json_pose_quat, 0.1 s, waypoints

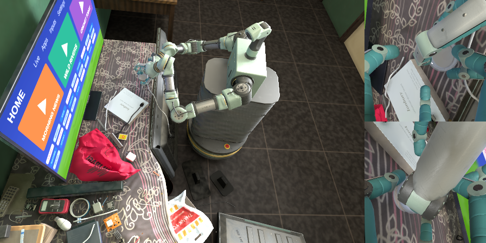R 631 100 97, 55 80 -26, 78 -38 49, 53, tips 0 -40 146, 20 12 143, -34 22 147. L 629 119 123, 64 -17 -74, -55 -78 -30, 83, tips 0 50 146, 42 -24 147, -43 -25 147. Camera 372 998 1180, -2 -50 -87, -98 -14 11
{"right": {"position": [0.631, 0.100, 0.097], "rotation": [0.132, -0.580, -0.542, -0.594], "gripper": 0.053, "thumb": [0.000, -0.040, 0.146], "index": [0.020, 0.012, 0.143], "middle": [-0.034, 0.022, 0.147]}, "left": {"position": [0.629, 0.119, 0.123], "rotation": [0.035, -0.874, 0.330, -0.356], "gripper": 0.083, "thumb": [0.000, 0.050, 0.146], "index": [0.042, -0.024, 0.147], "middle": [-0.043, -0.025, 0.147]}}

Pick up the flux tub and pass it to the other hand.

{"right": {"position": [0.620, 0.100, 0.113], "rotation": [0.133, -0.579, -0.541, -0.595], "gripper": 0.037, "thumb": [0.000, -0.026, 0.144], "index": [0.019, 0.011, 0.142], "middle": [-0.022, 0.006, 0.142]}, "left": {"position": [0.633, 0.100, 0.113], "rotation": [0.036, -0.873, 0.329, -0.358], "thumb": [0.000, 0.050, 0.147], "index": [0.042, -0.025, 0.147]}}
